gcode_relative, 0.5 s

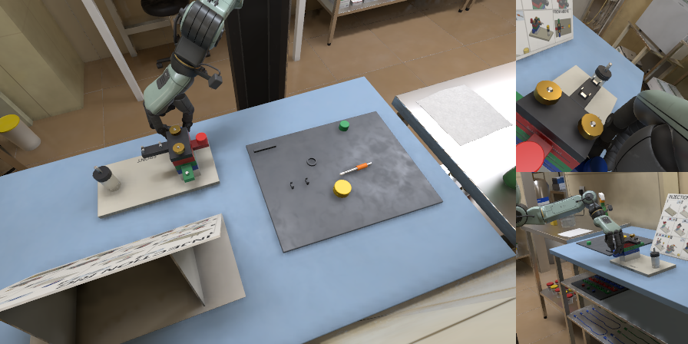R 532 -72 78, 1 0 -100, 54 -84 0, 15, tips 20 37 148, 32 71 149, 8 70 149, -13 52 68. Base. Camera 936 246 600, -51 -14 -85, -20 98 -4

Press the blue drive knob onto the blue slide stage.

G91 G1 X0.3 Y0.0 Z15.3 A-0.2 B-0.1 C0.0 S0.4
M100 (thumb) -1.0 -2.2 1.4
M100 (index) -0.2 1.5 1.0
M100 (ring) 0.0 0.0 -0.9
